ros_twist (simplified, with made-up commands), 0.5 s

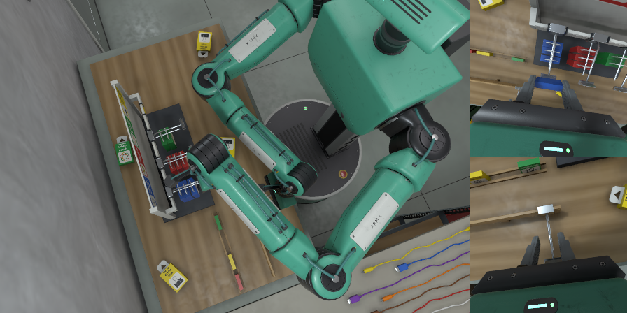R 442 182 959, 38 -4 -92, -10 -100 0, 34. L 599 65 1131, 17 -2 -99, -9 -100 0, 48. Base. Camera 595 251 2051, -11 -21 -97, -90 44 1

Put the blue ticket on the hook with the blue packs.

right_twist: {linear: {x: 0.014, y: -0.004, z: -0.025}, angular: {x: 0.00, y: 0.00, z: -0.01}}
right_gripper: {position: 0.034}
left_twist: {linear: {x: -0.001, y: -0.001, z: -0.011}, angular: {x: 0.01, y: -0.02, z: 0.00}}
left_gripper: {position: 0.043}
cmd_vel: {linear: {x: 0.000, y: 0.000}, angular: {z: 0.000}}
